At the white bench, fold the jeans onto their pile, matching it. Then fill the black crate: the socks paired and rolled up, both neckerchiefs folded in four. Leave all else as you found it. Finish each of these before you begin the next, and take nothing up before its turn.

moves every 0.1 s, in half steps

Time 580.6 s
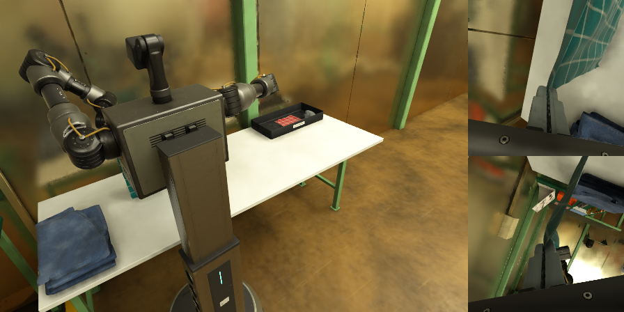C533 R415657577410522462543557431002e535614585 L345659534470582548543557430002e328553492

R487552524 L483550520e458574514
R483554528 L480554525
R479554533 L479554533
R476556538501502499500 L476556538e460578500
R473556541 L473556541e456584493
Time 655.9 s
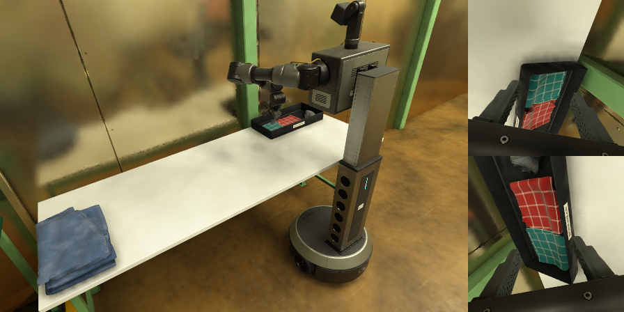C533 R627690704453580538543558431070e689609730 L544690651484580557457442569070e497605614

L493494482
hold
hold
hold
hold
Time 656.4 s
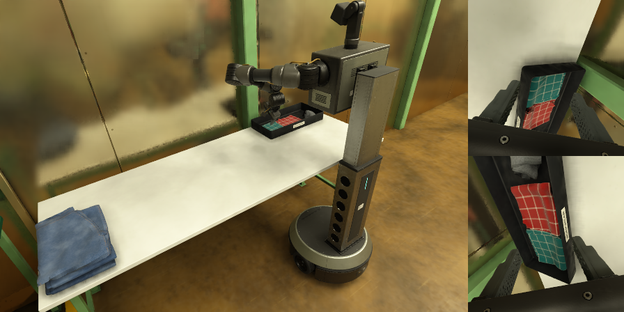C533 R630689704452579538543558431070e693610730 L543690649484580558457441569070e496605612

hold
R501500496 L500498497
hold
R500500500 L500500500
hold
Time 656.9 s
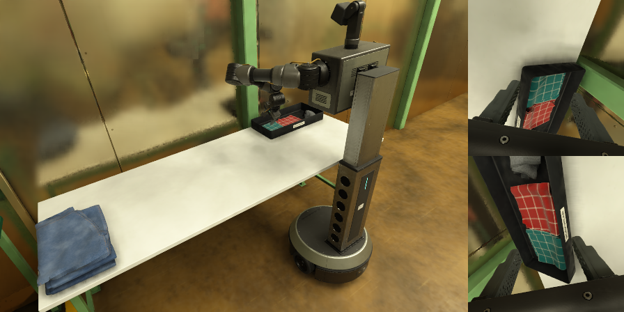C533 R630689703452579538543558431070e692609730 L543690649484580558457441569070e496605613

hold
hold
hold
hold
hold
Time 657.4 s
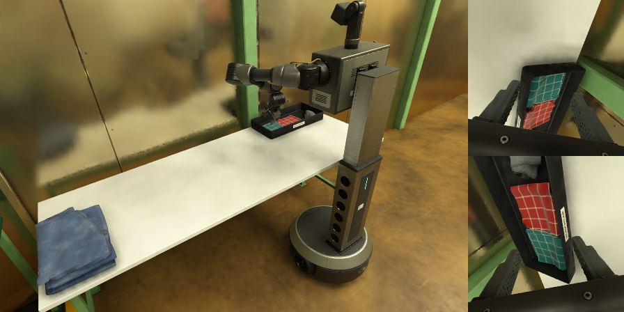C533 R630689703452579538543558431070e692609730 L543690649484580558457441569070e497605613

hold
hold
hold
hold
hold
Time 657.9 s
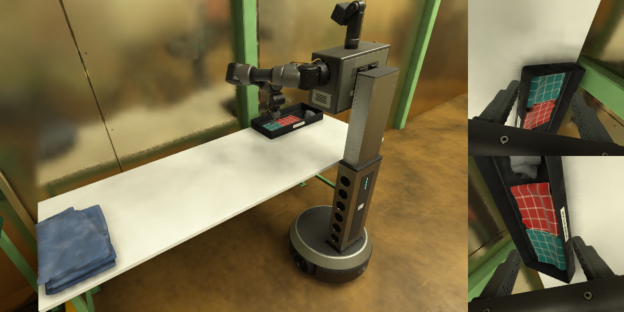C533 R630689703452579538543558431070e692609730 L543689649484580558457441569070e497605613

hold
hold
hold
hold
hold
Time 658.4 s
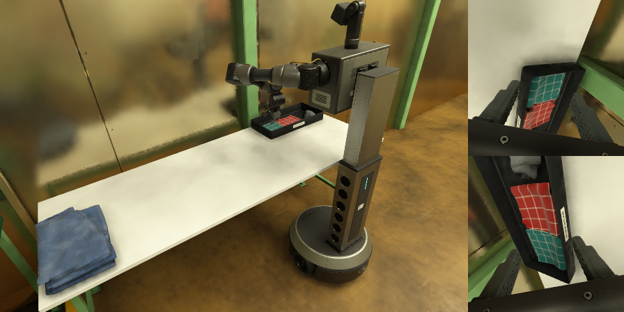C533 R630689703452579538543558431070e692609730 L543690649484580558457441569070e497605613

done
